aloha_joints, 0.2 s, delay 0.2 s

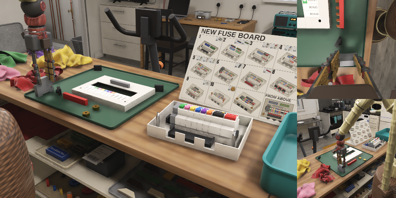R joints -40 5 33 106 0 36 111, 390 298 77, -1 -1 -100, -95 -32 1, 44. Torso joints 244. Base. Camera 24 -811 480, 58 70 -42, 77 -63 0
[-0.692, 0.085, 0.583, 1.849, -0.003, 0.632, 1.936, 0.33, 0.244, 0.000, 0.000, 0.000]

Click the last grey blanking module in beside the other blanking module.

[-0.691, 0.081, 0.581, 1.851, -0.003, 0.636, 1.935, 0.22, 0.244, 0.000, 0.000, 0.000]
